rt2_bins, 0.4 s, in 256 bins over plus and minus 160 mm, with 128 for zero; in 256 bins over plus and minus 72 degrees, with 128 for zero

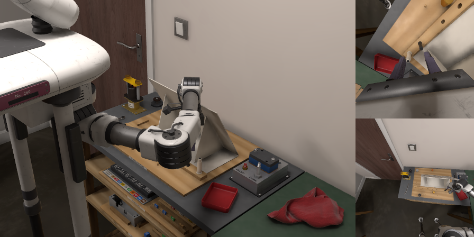R 601 -148 139, 0 0 -100, 59 81 0, 49. Base. Camera -409 -1055 1018, 63 60 -50, 69 -72 0

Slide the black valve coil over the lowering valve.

0 121 202 116 128 128 133 142 128 128 128
